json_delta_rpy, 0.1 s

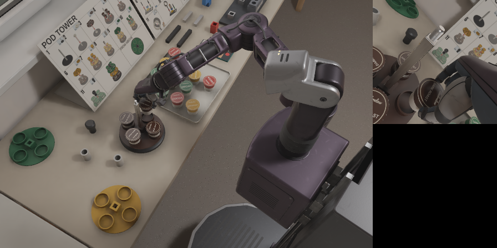R 537 -35 107, 1 0 -100, 95 32 1, 25, tips 13 13 105, 13 64 105, 5 38 53, -9 35 47, -18 35 43. Base. Camera -1 396 999, 36 -42 -83, -77 -64 0

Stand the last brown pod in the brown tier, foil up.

{"arm": {"position": {"x": 0.3, "y": 0.5, "z": -0.9}, "grip": 0.12}}
